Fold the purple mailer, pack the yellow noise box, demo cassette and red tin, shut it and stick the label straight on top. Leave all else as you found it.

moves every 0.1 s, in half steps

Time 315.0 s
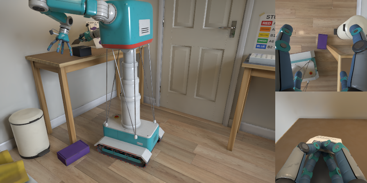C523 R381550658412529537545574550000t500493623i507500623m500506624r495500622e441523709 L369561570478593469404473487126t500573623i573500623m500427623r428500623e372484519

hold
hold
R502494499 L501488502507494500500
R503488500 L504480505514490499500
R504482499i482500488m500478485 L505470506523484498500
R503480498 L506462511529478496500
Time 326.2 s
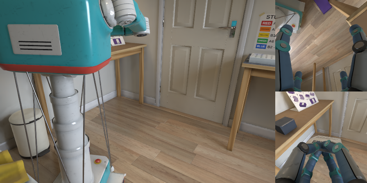C523 R439539564511529595561574471000t500493623i507500623m500506624r495500622e504517522 L365547558519598507419512557126t500573623i573500623m500427623r428500623e291481522

R498496497t499512492 L496496495 B514502561
R496498501t499512492 B517504570
R497500502t499512492 B520506575
Rt499512492 B523508575
Rt499512493 L497498500 B523511564
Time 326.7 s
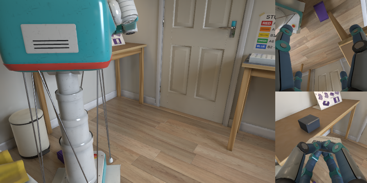C523 R410539575485529595566574488000t500493623i507500623m500506624r495500622e484517553 L341546550516598512406512533126t500573623i573500623m500427623r428500623e279481496

R498498501t499512493 L498500501 B521513551
Rt499512493 B519515537
Rt499512493 B515517525
R500498500t499512493 B511519512
Rt499512492 L500496500 B507520499
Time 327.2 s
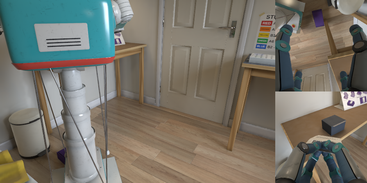C523 R387539581467529590567574501000t500493623i507500623m500506624r495500622e464517574 L324547543514598515402512513126t500573623i573500623m500427623r428500623e274481477

R505496496t499512492 L504494499
Rt499512493 L503496498
Rt499512493
Rt499512493
Rt499512493
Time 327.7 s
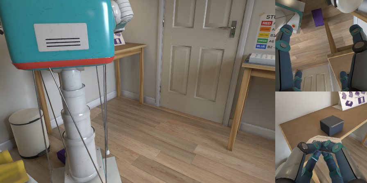C523 R389539582468529590567574500000t500493623i507500623m500506624r495500622e466517574 L325547545514598515402512516126t500573623i573500623m500427623r428500623e274481481

Rt499512493
Rt499512493
Rt499512493
Rt499512493
Rt499512493
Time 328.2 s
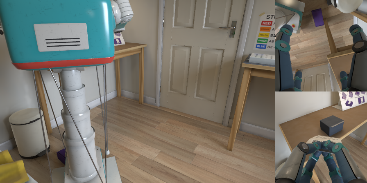C523 R389539582469529590567574500000t500493623i507500623m500506624r495500622e466517574 L325547546514598515402512516126t500573623i573500623m500427623r428500623e274481481

R501498494500496500500t499512493 L504502495t500491500i492500500m500508500r508500500 B500500500
R499498486499488498500t499512493 L509510488t500487500i488500500m500512500r512500500
R499500476496478498500t499512493 L517520480503498500500t500488500i489500500m500511500r512500500
R498500464495466496500t499512493 L527528470504496499500i496500500m500504500r504500500
R498500457494458495500t499512493 L531536464504496499500t500493502i486500502m500513502r514500502
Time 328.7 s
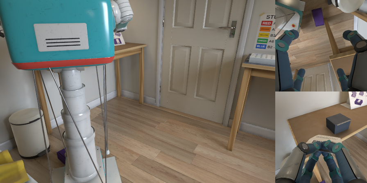C523 R388539578455531584568573509000t500493623i507500623m500506624r495500622e471516575 L329551542514598517402512515107t500559623i561500623m500439623r440500623e273482481

R498500457494456495500t498512493 L532538463504496499500t500505500i498500500m500502500r502500500
R498502457495458496500t498512493 L532538463504496499500t500502499i498500499m500503499r502500499
R496502455496458498500t498512493 L531538464506496501500t500500499
R495500456496456498500t498512493 L530540467t500495500i495500500m500505500r505500500
R496500458497456500500t498512493 L528542474504498499500t500478500i470500498m500529498r529500498
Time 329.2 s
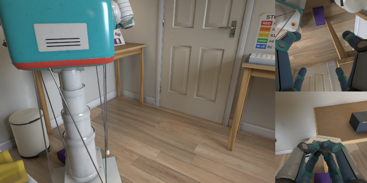C523 R387540565427536558561572532000t500493623i507500623m500506624r495500622e483510577 L337562533513597521401511512100t500558623i556500623m500445623r445500623e273489483

R497510462497460500500t498512493 L524546485504500499500t500499500i501500500m500499500r498500500
R496530468497468500500t498512493e522496496 L517550500504502499500e506536525
R497556480498478497500t498512493e521532492 L512552513
R497584492496488495500t498512493 L510556517504502499500r493500499
R499602498496496495500t498512493 L512556516504504499500
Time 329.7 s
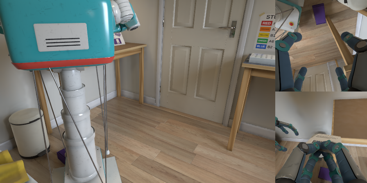C523 R386552558416539537553572545000t500493623i507500623m500506624r495500622e491515575 L342576534514596524401511513099t500557623i556500624m500445624r444500623e275499489

R497608500496500495500t498512493 L511556514504504499500
R497610500495500494500t498512493 L510556517
R497608500494500495500t498512493 L510554517504504499500e513540518
R498608501495500494500t498512493 L510554517
R497608502496500495500t498512493 L511556514504504499500
